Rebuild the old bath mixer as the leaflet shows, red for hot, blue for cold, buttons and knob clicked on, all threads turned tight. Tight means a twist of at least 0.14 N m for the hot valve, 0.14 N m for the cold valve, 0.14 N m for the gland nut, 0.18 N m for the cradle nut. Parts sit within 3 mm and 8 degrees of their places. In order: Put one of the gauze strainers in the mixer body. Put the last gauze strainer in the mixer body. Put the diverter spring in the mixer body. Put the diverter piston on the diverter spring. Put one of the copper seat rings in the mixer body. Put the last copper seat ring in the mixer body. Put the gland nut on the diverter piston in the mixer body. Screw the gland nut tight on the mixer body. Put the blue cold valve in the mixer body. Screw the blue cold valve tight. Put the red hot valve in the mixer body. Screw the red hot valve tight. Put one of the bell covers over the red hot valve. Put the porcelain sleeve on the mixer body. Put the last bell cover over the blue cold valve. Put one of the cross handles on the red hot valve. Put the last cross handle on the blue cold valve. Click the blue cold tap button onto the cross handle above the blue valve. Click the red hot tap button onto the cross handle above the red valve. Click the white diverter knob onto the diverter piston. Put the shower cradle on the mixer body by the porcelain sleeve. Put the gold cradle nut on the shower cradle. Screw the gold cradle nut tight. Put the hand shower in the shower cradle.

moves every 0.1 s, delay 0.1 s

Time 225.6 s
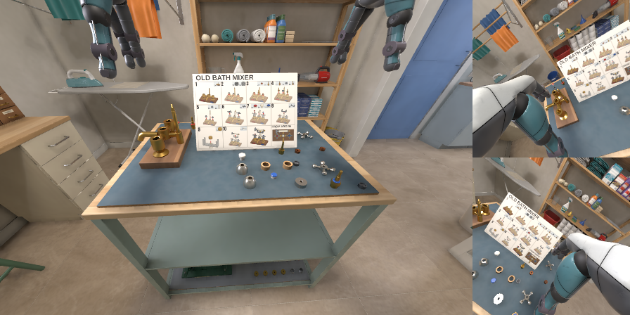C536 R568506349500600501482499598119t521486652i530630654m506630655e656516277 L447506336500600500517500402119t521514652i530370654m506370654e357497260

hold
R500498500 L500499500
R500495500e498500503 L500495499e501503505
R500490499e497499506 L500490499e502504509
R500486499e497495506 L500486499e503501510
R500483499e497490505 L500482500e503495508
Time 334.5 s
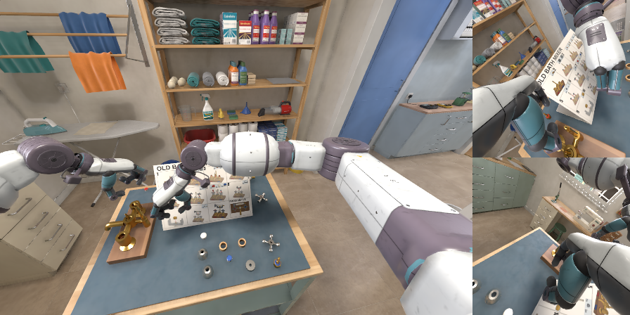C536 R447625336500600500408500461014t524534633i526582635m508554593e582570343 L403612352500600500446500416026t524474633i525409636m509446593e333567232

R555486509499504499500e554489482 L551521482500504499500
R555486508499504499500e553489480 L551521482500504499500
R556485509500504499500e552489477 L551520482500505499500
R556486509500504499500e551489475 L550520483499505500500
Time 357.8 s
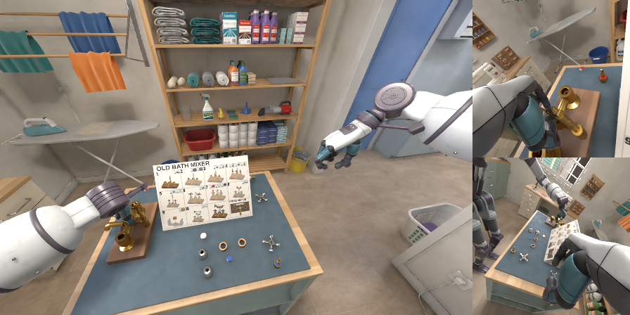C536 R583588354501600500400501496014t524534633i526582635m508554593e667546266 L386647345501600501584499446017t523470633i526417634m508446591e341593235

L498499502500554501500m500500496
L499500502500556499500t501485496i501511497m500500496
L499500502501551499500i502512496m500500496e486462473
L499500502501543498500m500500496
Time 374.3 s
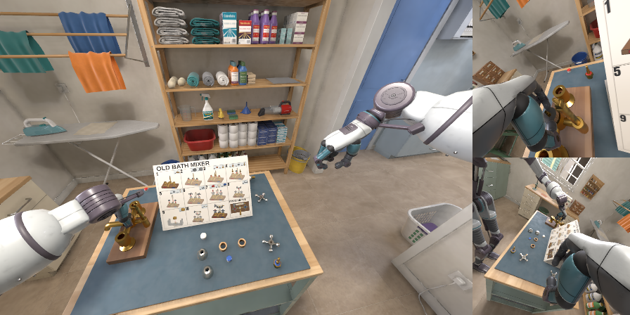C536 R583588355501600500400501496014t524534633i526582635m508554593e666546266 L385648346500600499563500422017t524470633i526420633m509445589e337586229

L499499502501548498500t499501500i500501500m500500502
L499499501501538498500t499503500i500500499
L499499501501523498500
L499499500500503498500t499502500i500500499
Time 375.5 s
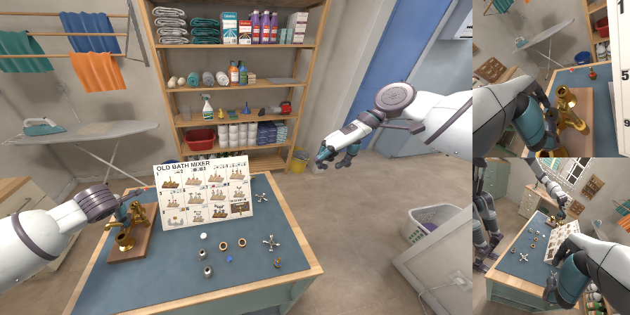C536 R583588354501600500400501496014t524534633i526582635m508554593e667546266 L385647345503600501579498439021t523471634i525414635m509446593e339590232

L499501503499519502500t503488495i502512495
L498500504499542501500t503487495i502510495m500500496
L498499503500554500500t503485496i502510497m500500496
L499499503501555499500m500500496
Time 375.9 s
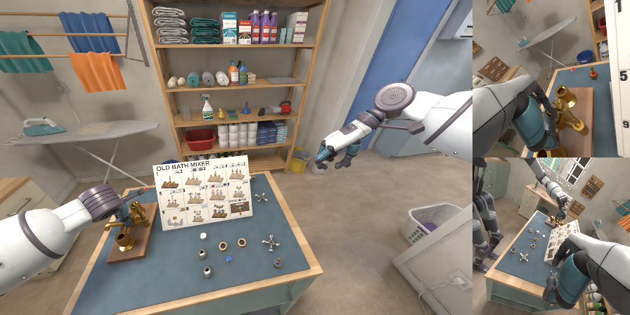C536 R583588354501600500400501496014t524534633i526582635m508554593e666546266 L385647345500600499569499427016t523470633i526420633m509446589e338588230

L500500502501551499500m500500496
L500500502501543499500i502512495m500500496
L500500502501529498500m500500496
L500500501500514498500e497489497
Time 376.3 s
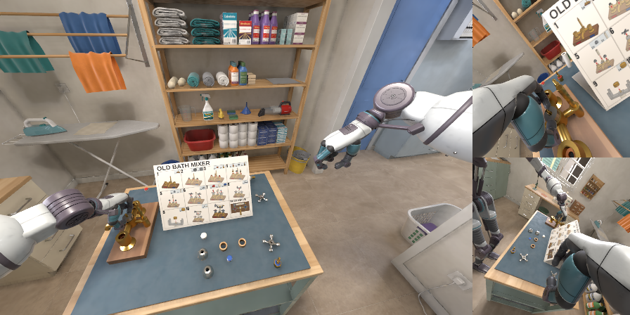C536 R583588355501600500400501496014t524534633i526582635m508554593e667546266 L385647346499600500506500400015t524467633i526418635m509446584e333576220

L500500500500505499500m500499497
hold
hold
Lt500488495m500499499
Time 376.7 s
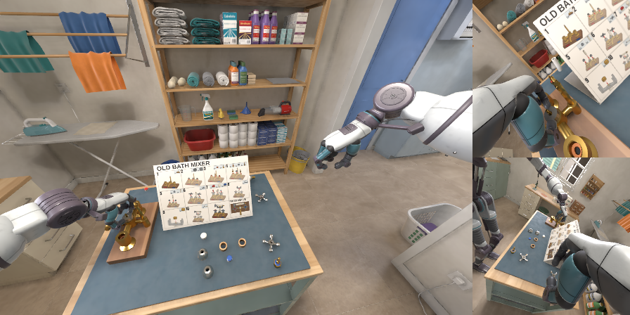C536 R583589355501600500400501496014t524534633i526582635m508554593e667546266 L385647346500600500493500400015t524467633i526418635m509445580e332573219

hold
L501500501t500494498i501507498
L501501501500499500500t501500500i500501500m500501501
L501501501500498500500t501501500i500499500
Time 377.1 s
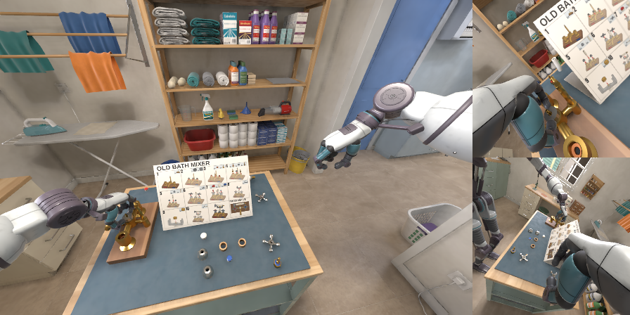C536 R583588355501600500400501496014t524534633i526582635m508554593e667546266 L385647347500600500493500400016t524467633i526418635m509444579e332573219

L501501501500497500500
L500501501500489500500t500501500i500499500
L500501501500475500500t501502500i500499500
L500501501500462501500t501504500i500497500
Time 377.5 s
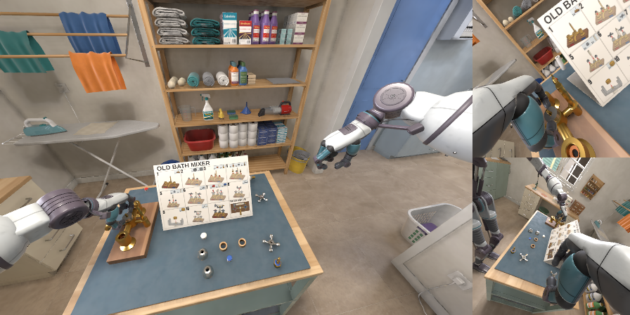C536 R583588355501600500400501496014t524534633i526582635m508554593e667546267 L385647347501600500504500400018t524469634i526416635m509445580e332574219

L500500501500452501500t501504500
L499499501500447501500t500499499i499503500m500500513
L499500500499445502500t500499499e521541541
L499500499499454502500i500505500
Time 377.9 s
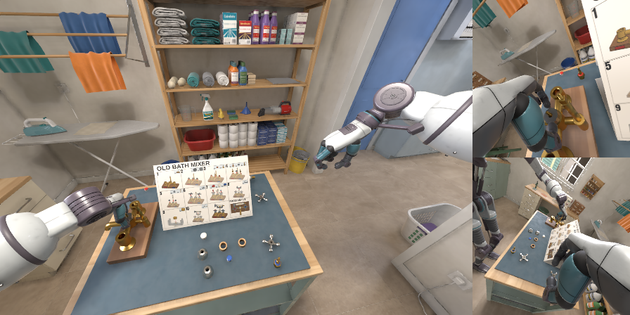C536 R583588355501600500400501496014t524534633i526582635m508554593e667546267 L385647346502600501565499424021t524473634i526416635m509446587e336585226

L499499501499471503500t501498499i500500499
L499500502499497502500t501493498i500503498m500500498
L499500503499527501500t501488497i501507497m500501496
L498500502499547501500t502485495i502511496
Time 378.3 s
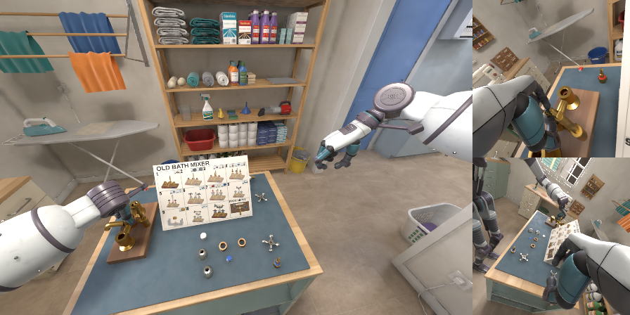C536 R583589355501600500400501496014t524534633i526582635m508554593e666546266 L385648346501600500582499443018t524471634i526419634m509445592e341594235

L497500502500555500500m500500496e478457462
L498500502501554499500t500493498i501505498m500500499
L498500502501549498500t499500500i500501500m500500502
L499500502501539498500t499502500i500500499m500500503
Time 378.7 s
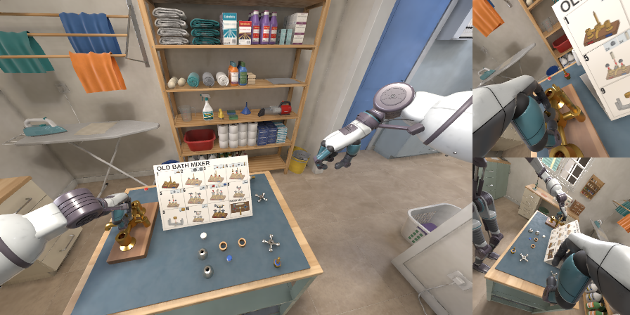C536 R583588355501600500400501496014t524534633i526582635m508554593e667546267 L386647347499600499523500403016t526469634i526419634m509446588e334580224

L498500501501524498500t499503500
L498500500501505499500i500500499
L498500500500484499500t499502500i500499500
L499500500500467499500t499503499i500498500
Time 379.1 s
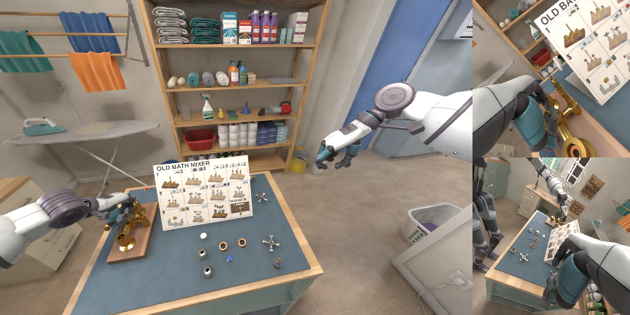C536 R583588354501600500400501496014t524534633i526582635m508554593e667546266 L386647347500600500499500400019t525472634i526418633m509446591e332574219

L499500500500456500500e508523518
L498500499500449501500t500497500i500500502m500500502
L499499499500445502500t500492500i500503502
L499499499499446502500t500493500
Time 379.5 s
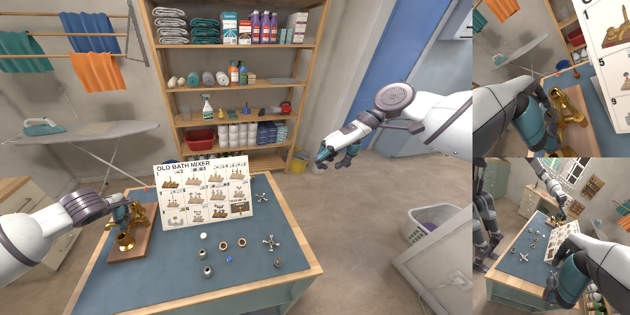C536 R583588354501600500400501496014t524534633i526582635m508554593e667546266 L385647346502600500558499418021t524473634i526417635m509446592e335582225

L499499501499463502500t501499499i500500499e519529534
L499500502499485502500t502494498i500503498m500500498
L498500503499516502500t502489496i501507496m500501496
L499501503499540501500t503486495i502510496
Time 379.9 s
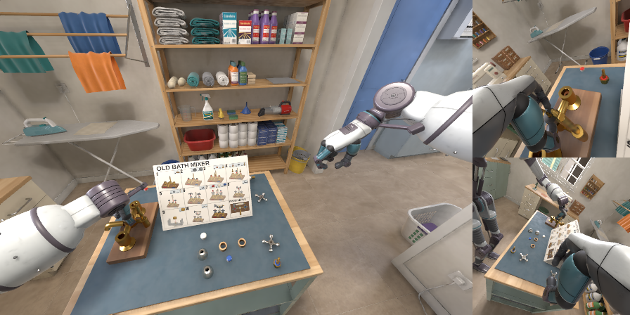C536 R583588355501600500400501496014t524534633i526582635m508554593e666546266 L385647346502600501586499449019t523472634i526419634m509446592e341593235

L498500503500553501500m500500496
L498500503500556499500t501491497i501507497
L499500502500552499500t499497499i500503499m500500501e485462473
L500500502501545498500t499502500i500501500
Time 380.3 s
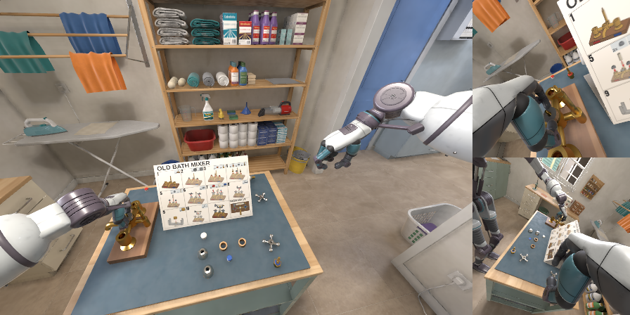C536 R583588355501600500400501496014t524534633i526582635m508554593e667546267 L386648347499600499529499404016t525469634i526419634m509446587e335582225

L500500502501530498500i500501500
Lt499503500i500500499
L499500500500492499500i500499500
L498500499500474499500t499503500i500497500
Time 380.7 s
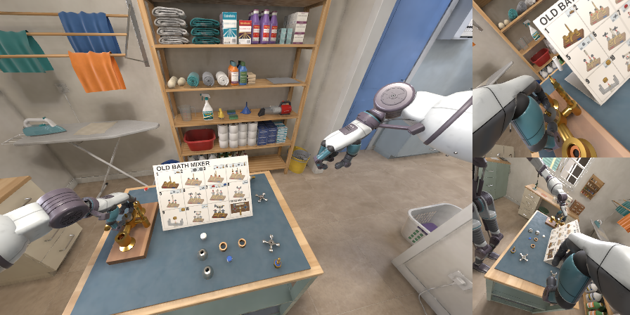C536 R583588354501600500400501496014t524534633i526582635m508554593e667546266 L386647346500600500496500400019t524472634i526419634m509447589e332574219

L499500499500459500500
L499500500500451501500t500499499i499498501m500499504
L499499500500446501500t501494499i500503501e517537534
L498499500500444502500
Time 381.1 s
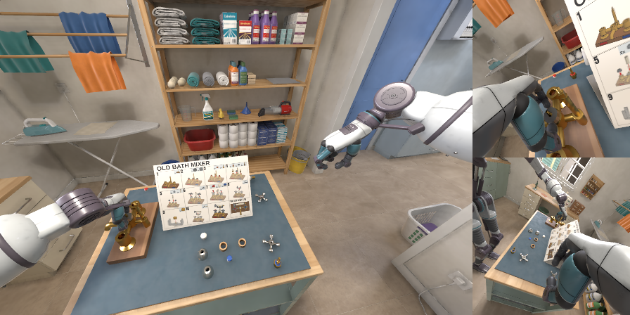C536 R583588354501600500400501496014t524534633i526582635m508554593e667546266 L385647346502600500551499414022t524474634i526416634m509446591e335581224

L499499500500455502500t501499499i500499500
L500500501499475502500t501496498i500501499m500500499
L499500502498504502500t502491497i501506497m500500496
L499500503499532502500t502486495i502511495e485475480
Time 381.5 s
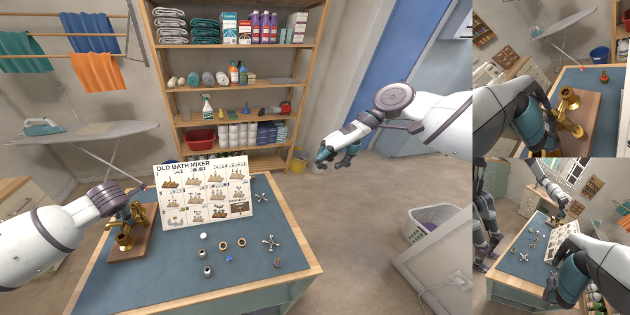C536 R583589355501600500400501496014t524534633i526582635m508554593e666546266 L385648346502600501586499449020t523472634i526418634m509446592e341594235

L498499503500550501500t502486495i502510496m500500496
L498499503500556500500m500500496
L499499503500553499500t501488496m500500496
L499500502501548498500m500500496
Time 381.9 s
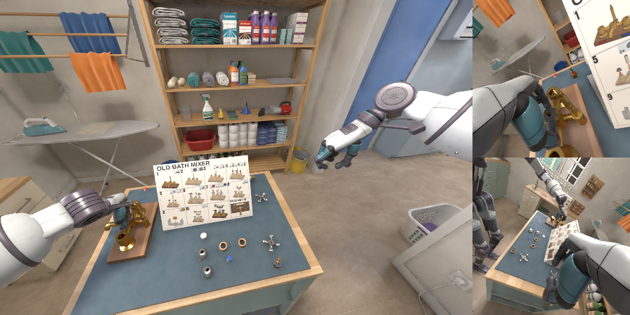C536 R583588354501600500400501496014t524534633i526582635m508554593e667546266 L386647346499600499545500411016t524469633i526420634m509446588e335582225

L499499502501536498500m500500496
L499499502501521498500m500500496
L499499501500509498500
Lm500499497
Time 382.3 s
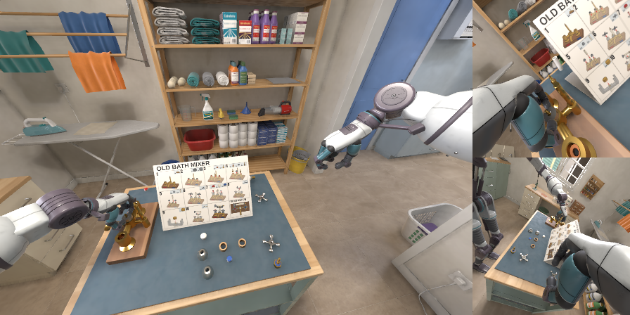C536 R583588354501600500400501496014t524534633i526582635m508554593e667546266 L386647346499600500494500400015t525468634i526419634m509446582e332574219

hold
hold
L499500501500499500500t500495498i501506498
L499500501500498500500t501500500i500501500m500501501
L499500501500498500500t500501500i500499500
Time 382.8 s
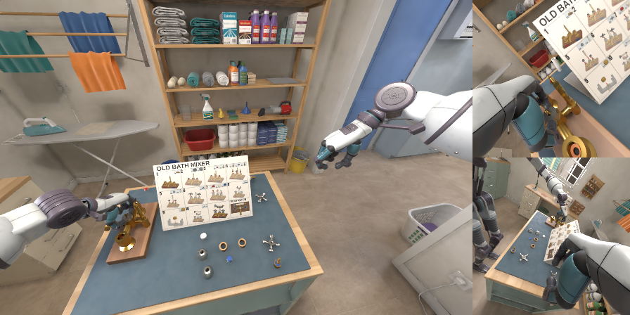C536 R583588354501600500400501496014t524534633i526582635m508554593e667546266 L386647346500600500493500400016t525468634i526419634m509445580e332573219

L499501501500495500500
L499501501500482500500t500501499i500499499
L499501500500468500500i500499500e505513510
L499500500500456501500t500503500i500497500
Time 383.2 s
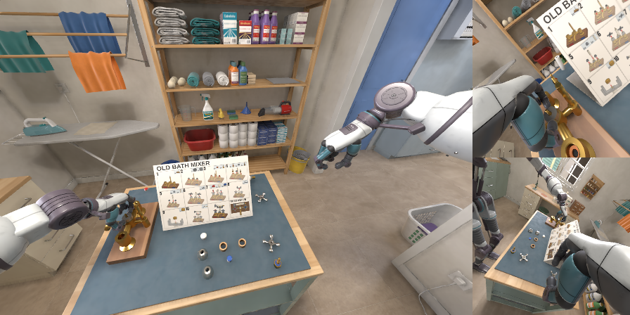C536 R583588354501600500400501496014t524534633i526582635m508554593e667546266 L385647346501600500505500400018t525470634i526417634m509446580e333575219

L499499501499449501500t499500500i499500501m500500512
L500500500499446501500i499504501
L499500500499448502500t500499499i500504501e522540543
L499499501499463503500t501497499i500501500
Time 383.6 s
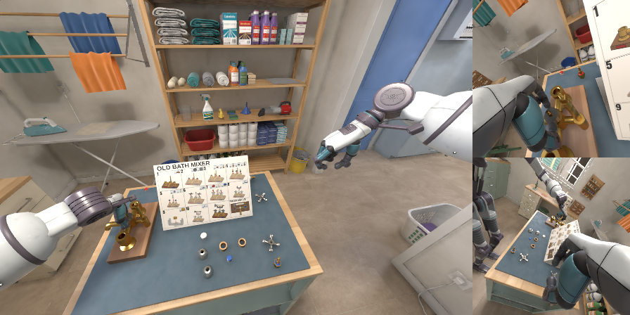C536 R583588355501600500400501496014t524534633i526582635m508554593e667546267 L385648346503600500558499418021t524472634i526416635m509446587e337586228

Lt502491497i501504498m500500498
L498500503499513502500t502486495i502508495m500501496
L498501503499538501500t502484494i502510495
L497500502500552500500m500500496
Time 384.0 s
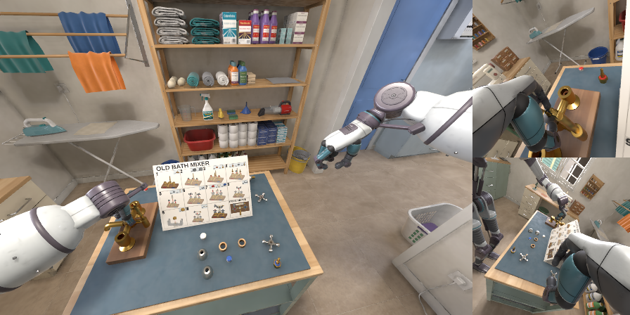C536 R583588354501600500400501496014t524534633i526582635m508554593e666546266 L385647345501600500582500443017t524471634i526420634m509446590e340592234

L498500502500555499500t500489496i501507497m500500497
L499500502500552499500t499496499i500503499m500499500e485461472
L499500502500546498500t499502500i500501500m500500502
L499499501501532498500
